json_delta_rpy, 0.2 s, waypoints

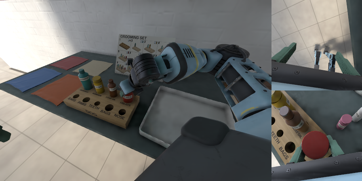R 519 -212 95, 56 3 -83, 5 -100 -1, 56. L 472 214 180, 0 0 -100, 0 -100 0, 110. Base. Head -35 41. Camera 217 -49 403, 61 -44 -66, -58 -81 0

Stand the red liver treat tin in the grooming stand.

{"right": {"position": {"x": -0.8, "y": -0.1, "z": -1.1}, "grip": 0.47}, "left": {"position": {"x": -0.1, "y": 0.0, "z": 0.1}}, "base": {"forward": 0.1, "left": 0.1, "turn_left": 0.0}, "head": {"pan": 0.1, "tilt": 0.0}}
